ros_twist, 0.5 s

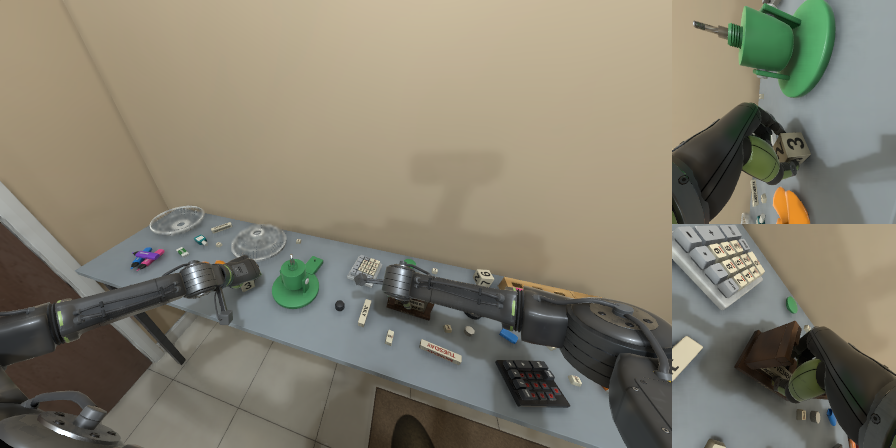R 550 -46 30, -1 -31 -95, 100 -8 2, 6, tips 16 33 124, 16 61 125, 7 45 63, -10 43 56, -22 42 51. L 466 452 31, 31 45 -83, -83 57 0, 22, tips 15 -21 124, 15 -71 126, 6 -45 63, -10 -42 56, -22 -42 51. Base. Head 17 36. Camera 106 50 601, 77 23 -59, 30 -95 2

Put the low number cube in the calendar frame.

right_twist: {linear: {x: 0.000, y: 0.000, z: 0.000}, angular: {x: 0.00, y: 0.00, z: 0.00}}
right_gripper: {position: 0.000}
right_thumb: {thumb_x: -0.001, thumb_y: -0.013, thumb_z: 0.005}
right_index: {index_x: -0.003, index_y: 0.013, index_z: 0.005}
right_middle: {middle_x: 0.000, middle_y: 0.000, middle_z: 0.000}
right_ring: {ring_x: 0.000, ring_y: 0.000, ring_z: 0.000}
right_little: {little_x: 0.000, little_y: 0.000, little_z: 0.000}
left_twist: {linear: {x: -0.001, y: -0.002, z: 0.033}, angular: {x: 0.00, y: 0.00, z: 0.00}}
left_gripper: {position: 0.007}
left_thumb: {thumb_x: 0.000, thumb_y: 0.000, thumb_z: 0.000}
left_index: {index_x: 0.000, index_y: 0.000, index_z: 0.000}
left_middle: {middle_x: 0.000, middle_y: 0.000, middle_z: 0.000}
left_ring: {ring_x: 0.000, ring_y: 0.000, ring_z: 0.000}
left_little: {little_x: 0.000, little_y: 0.000, little_z: 0.000}
cmd_vel: {linear: {x: 0.000, y: 0.000}, angular: {z: 0.000}}
head: {pan: 0.00, tilt: 0.00}
